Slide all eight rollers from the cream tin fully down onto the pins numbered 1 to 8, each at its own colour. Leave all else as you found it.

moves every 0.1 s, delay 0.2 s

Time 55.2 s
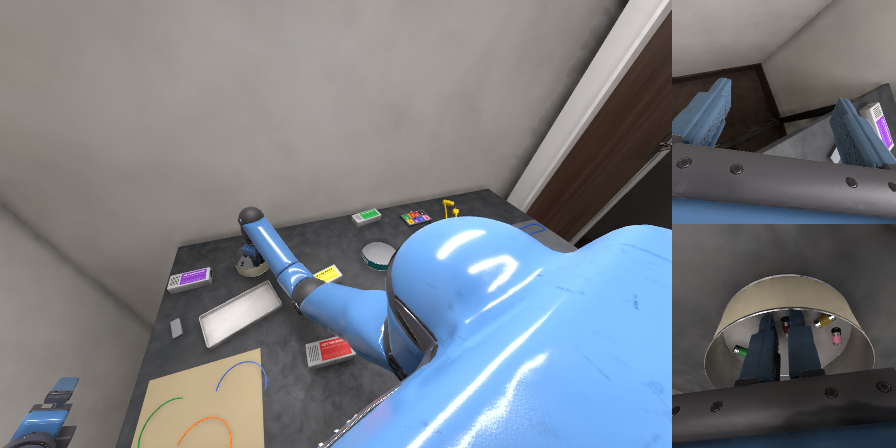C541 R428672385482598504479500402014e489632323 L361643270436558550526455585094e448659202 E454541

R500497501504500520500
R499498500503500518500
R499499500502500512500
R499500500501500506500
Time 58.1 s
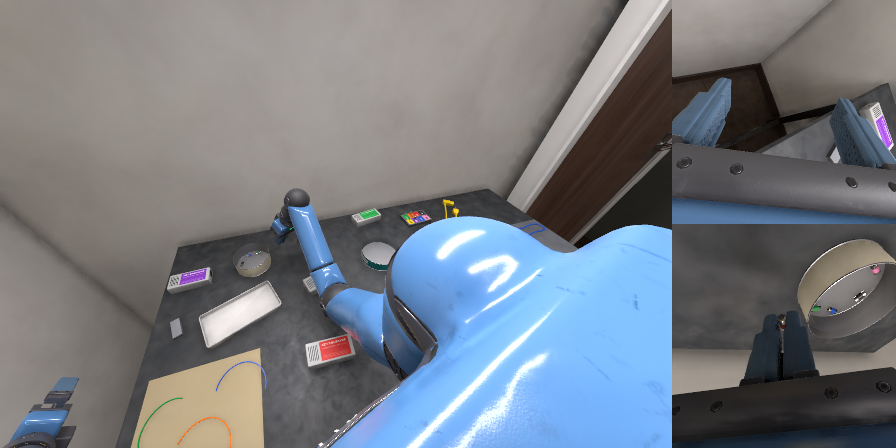C541 R454652399457589516430479432008e509640326 L361643270436558550526455585094e448659202 E454541

R552495523491531511500
R552497523491531512500
R552498522491530512500
R551498521491530512500
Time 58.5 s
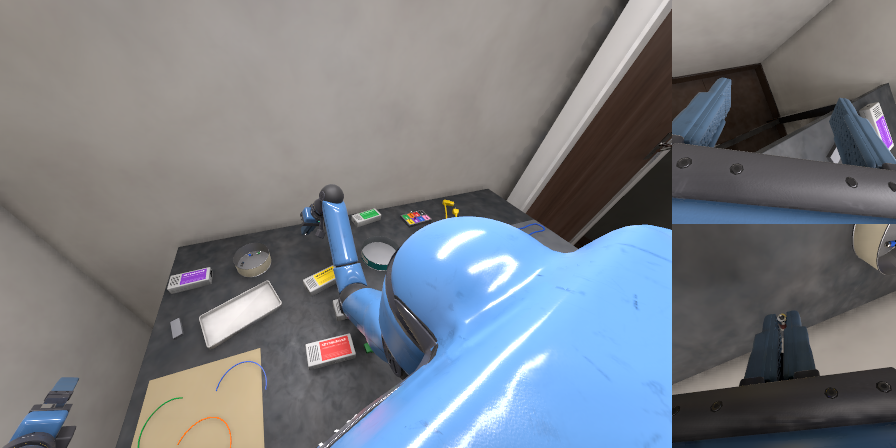C541 R478650409453584525413458475008e521641327 L361643270436558550526455585094e448659202 E454541

R550499520491530512500
R550499519492530513500
R550499519492530514500
R551500519492529515500
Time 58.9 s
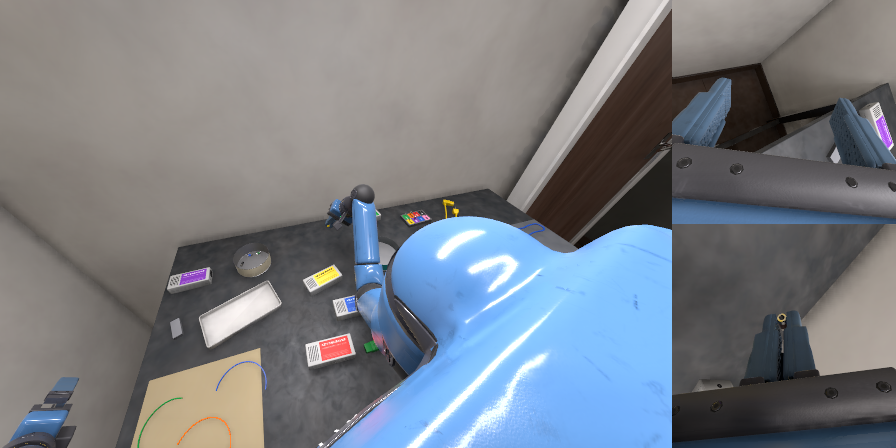C541 R500649418451579536422442522008e531642327 L361643270436558550526455585094e448659202 E454541

R550500519492529515500
R549501519492529516500
R548503518493529516500
R547503517494528517500
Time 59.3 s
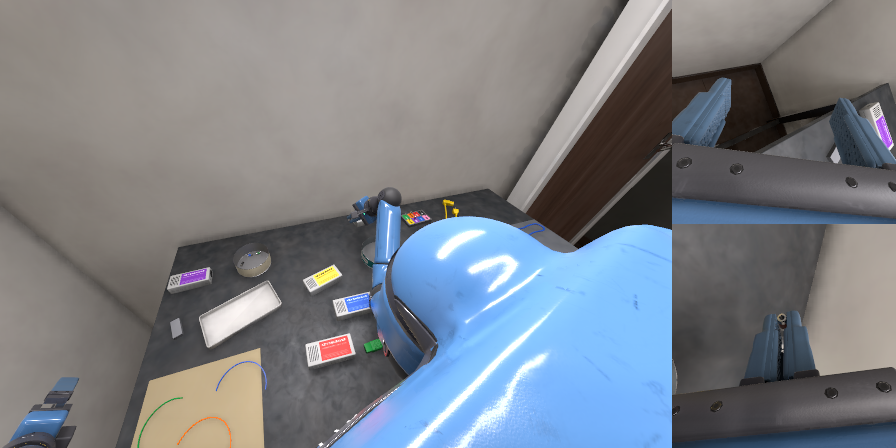C541 R523650427452573548456432559008e540641328 L361643270436558550526455585094e448659202 E454541

R547503517494528517500
R547503517494528518500
R546503517494528518500
R546503517495528519500
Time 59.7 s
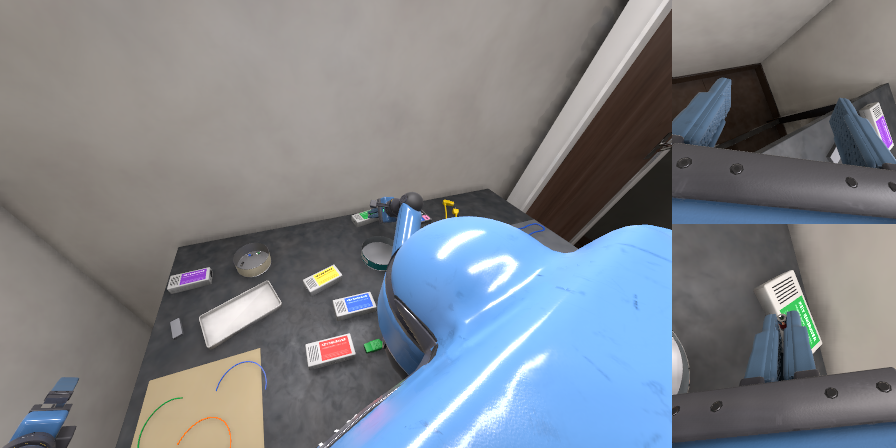C541 R544651435457567561504434575008e548640328 L361643270436558550526455585094e448659202 E454541

R545504518496527519500
R544505518496527520500
R543506518497527521500
R543506518498526521500
